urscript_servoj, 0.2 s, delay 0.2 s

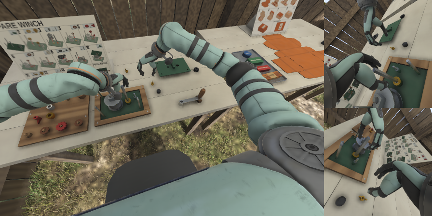R joints 68 45 -46 89 108 -81 3, 547 -83 116, 0 0 -100, 34 94 0, 37, tips 12 14 104, 20 64 105, 5 64 105. L joints 74 51 -64 122 70 -83 84, 475 46 113, 7 -4 -100, -87 49 -9, 43, tips 12 -11 104, 20 -67 105, 6 -67 105. Torso joints 241. Base. Camera 129 -21 500, 47 -17 -87, -28 -96 4
servoj([1.1876, 0.7828, -0.8019, 1.5581, 1.8915, -1.4127, 0.0476]) # right
rq_move(139) # right
set_thumb([0.012, 0.014, 0.104]) # right
set_index([0.020, 0.064, 0.105]) # right
set_middle([0.005, 0.064, 0.105]) # right
servoj([1.2946, 0.8913, -1.1216, 2.1253, 1.2171, -1.4495, 1.4744]) # left
rq_move(118) # left
set_thumb([0.012, -0.011, 0.104]) # left
set_index([0.020, -0.067, 0.105]) # left
set_middle([0.006, -0.067, 0.105]) # left
set_torso([0.241])
set_base([0.000, 0.000, 0.0000])

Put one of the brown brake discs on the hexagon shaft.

rq_move(138) # right
set_thumb([0.012, 0.015, 0.104]) # right
set_index([0.021, 0.064, 0.105]) # right
servoj([1.3854, 0.9272, -1.0835, 2.1403, 1.3541, -1.4939, 1.4825]) # left
set_index([0.020, -0.068, 0.105]) # left
set_base([0.000, 0.000, -0.0002])
